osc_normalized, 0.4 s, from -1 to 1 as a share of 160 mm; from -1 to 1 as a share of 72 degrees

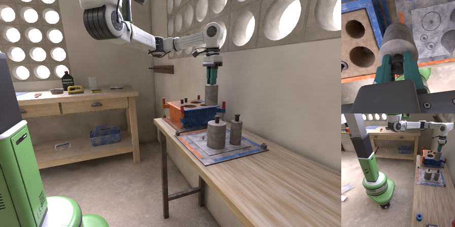R 799 -12 254, 0 0 -100, -1 -100 0, 20. Base. Camera 304 -742 335, 34 90 -27, 93 -36 -3

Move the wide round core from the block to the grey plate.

[-0.061, -0.550, -0.289, 0.000, 0.000, 0.000, 1.00, 0.000, 0.000, 0.000]
